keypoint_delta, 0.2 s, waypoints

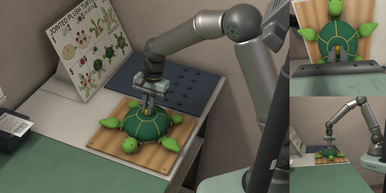R 74 1019 1258, -5 99 -13, -91 0 41, 11. Base. Camera 1104, 4 61 79, 100 -6 0

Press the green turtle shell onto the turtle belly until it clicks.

R498499500492500505512500496
